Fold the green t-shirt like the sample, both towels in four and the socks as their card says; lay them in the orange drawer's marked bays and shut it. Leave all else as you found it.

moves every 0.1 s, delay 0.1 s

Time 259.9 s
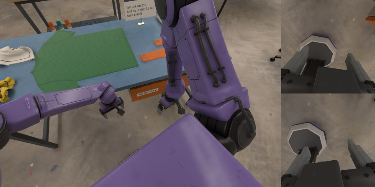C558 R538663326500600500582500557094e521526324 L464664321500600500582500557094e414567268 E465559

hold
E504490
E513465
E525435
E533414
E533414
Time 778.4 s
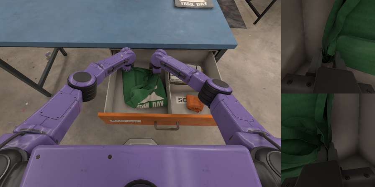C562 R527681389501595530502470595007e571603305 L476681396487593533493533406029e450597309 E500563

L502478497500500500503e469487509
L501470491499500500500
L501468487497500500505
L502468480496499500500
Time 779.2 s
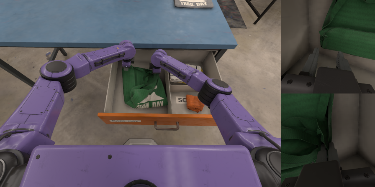C562 R527681389501595530502470595007e570603305 L477665388488595529494529404044e431586312 E500563

L505473461491499497507e474484497
L505481458490499497500e477488496
L505491455489499496507e479494495
L504498453488499495500
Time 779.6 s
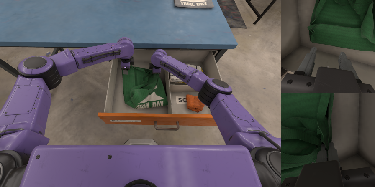C562 R527681389501595530502470595007e570603305 L479655374491597520496520402056e421580311 E500563

L505500452488499495506
L505500452488500495500
L505500454488500495500e484500494
L503500468e488502495
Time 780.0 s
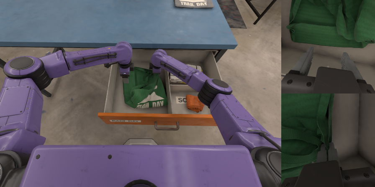C562 R527681389501595530502470595007e570603305 L480655358497600508498508400069e414579309 E500563

hold
L500501495
hold
L500501499499500500500
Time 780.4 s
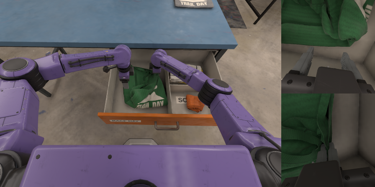C562 R527681389501595530502470595007e571603305 L481654350500600501498501400069e411579308 E500563

L501501500499499500496
R501502500500500502500 L508504501501495499500
R501501500500500505500 L516507503503489499491
R501501500500500507500 L522509503505485499500
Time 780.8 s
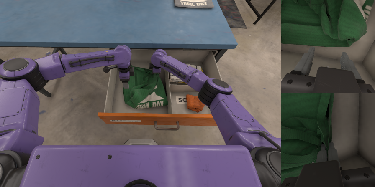C562 R527681389500595530502470595007e571603305 L482655349500600500500500400065e412579308 E500563

R501501500500500508500 L523509504505484499495
R500501500500500507500 L523510503505484499500e517505505
R500500500501500507500 L522510503505484498495e516507504
R500500501501500507500 L523510503505484498500e518507504
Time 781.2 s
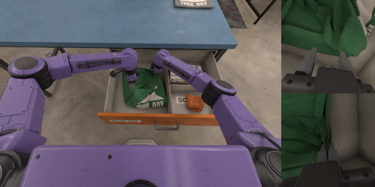C562 R527681388492595530504471595007e574604304 L489658351501600506518506402055e417580310 E500563

R501500501500500508500 L523510503505484498495e519506504
R500501500500500508500 L524510503505485499500
R501501500500500507500 L521509503505485499500
R500501500500500505500 L515506502503490499500
